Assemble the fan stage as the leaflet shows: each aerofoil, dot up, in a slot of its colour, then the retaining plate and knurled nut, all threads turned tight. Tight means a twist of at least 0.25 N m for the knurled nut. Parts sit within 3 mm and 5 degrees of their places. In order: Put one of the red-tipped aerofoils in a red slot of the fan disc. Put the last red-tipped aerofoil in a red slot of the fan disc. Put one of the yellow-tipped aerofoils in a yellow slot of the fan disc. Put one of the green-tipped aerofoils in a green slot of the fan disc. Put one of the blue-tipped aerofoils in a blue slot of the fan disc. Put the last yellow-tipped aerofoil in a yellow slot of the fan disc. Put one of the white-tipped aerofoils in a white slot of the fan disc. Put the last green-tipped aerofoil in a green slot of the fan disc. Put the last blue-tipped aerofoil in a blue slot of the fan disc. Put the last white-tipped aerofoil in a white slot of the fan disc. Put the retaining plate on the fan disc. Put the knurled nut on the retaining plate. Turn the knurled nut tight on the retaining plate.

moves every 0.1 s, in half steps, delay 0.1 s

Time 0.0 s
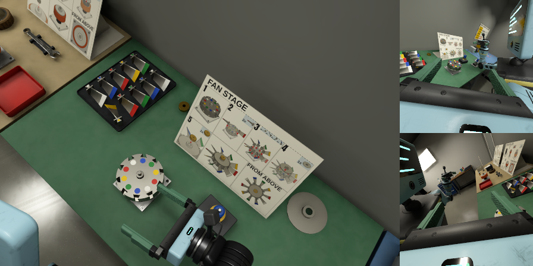C563 R481655284415507552551531580110e520723228 L352650322600507495496485401110e276713293

hold
R499494498e509488487 L499494498
R499478498502500499500e521466466 L499478498e509490511
R500460496e527442452 L498460497502500499500e515476516
R501448497e525428453 L498448497e512464516
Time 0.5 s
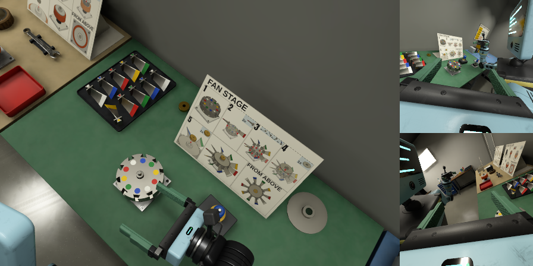C563 R481650284415507552551530580110e524716222 L352645322600506495496486401110e278710295

R499444498e520426461 L499446498e509456514
R500452500e514432465 L500452500e508458509
R501460502e508440464 L501460502e509462504
R502474503e502448461 L502472503e512472500
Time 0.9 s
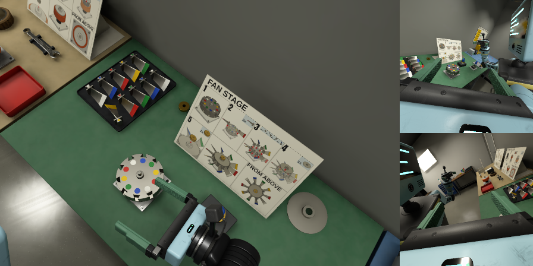C563 R481639284415507552551530580110e527701215 L352634321600506495496486401110e280701297

R502492503e501466464 L503490505498500501500e512488497
R502506503498500501500e502486480 Le509500499
hold
hold
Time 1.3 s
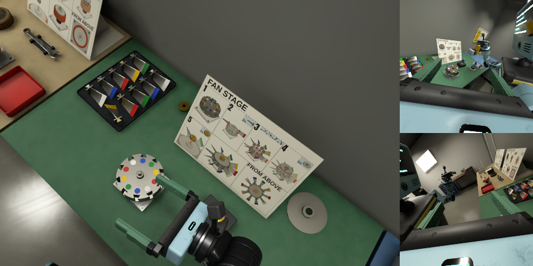C563 R481639284415507551551531580110e527697210 L352634322600507495496485401110e282700297

hold
hold
B502503494
B507508483
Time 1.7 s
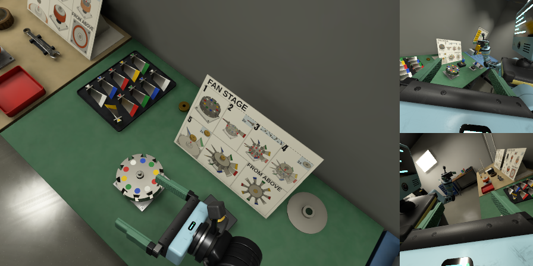C563 R481638284415507552551531580110e527697209 L353633322600507494495485401110e282700298

B513514469
B518520456
B523525444
B527529435
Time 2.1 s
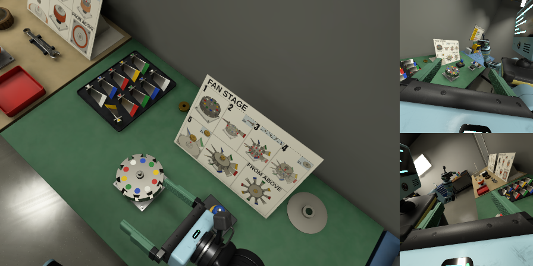C563 R486638282422507562561531573110e522697203 L363633336598507482483485403110e289700321

B530531429
B531532426
B531532426
B530531429
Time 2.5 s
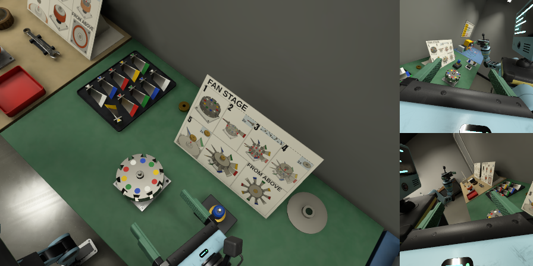C563 R493638279437507578575531558110e511697193 L385633359592507461462485409110e310700359

B527528435
B523525443
B518520453
B513515466
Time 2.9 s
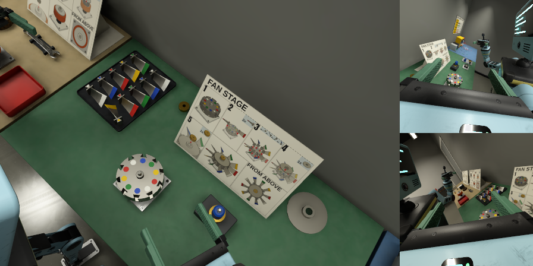C563 R498638275452507587584531544110e501697187 L406633372584507445447485417110e332700386

B508508481
hold
hold
hold
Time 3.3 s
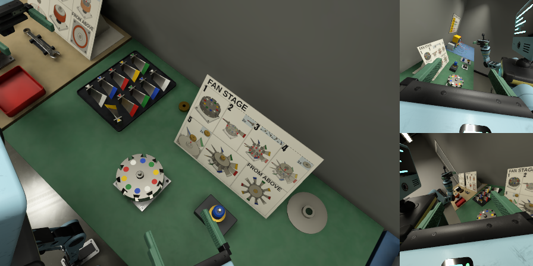C563 R500638274455507589586531541110e500697186 L410633374582507443444485418110e337700390

hold
hold
R501500502
hold
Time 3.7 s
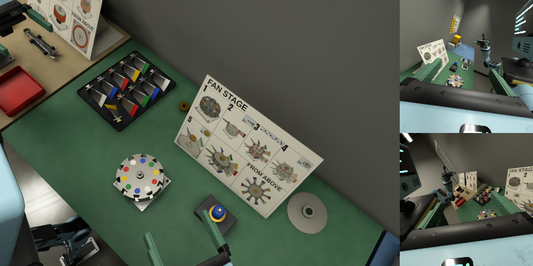C563 R499638274455507589586531541110e500697186 L410633374582507443444485418110e337700390

hold
hold
L511508503497500502460
L527520505492500503460
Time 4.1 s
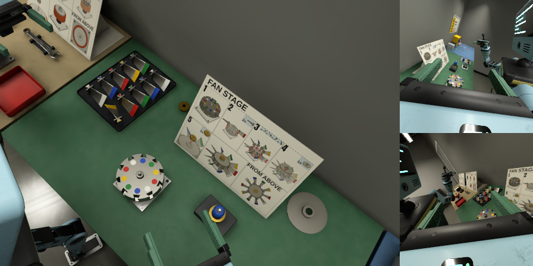C563 R499638274455507589586531541110e500697186 L411634374582507443444484419106e337700390

L550538509484500505460
L570554513479500508460
L579562521474496512463
L580566525471494514500
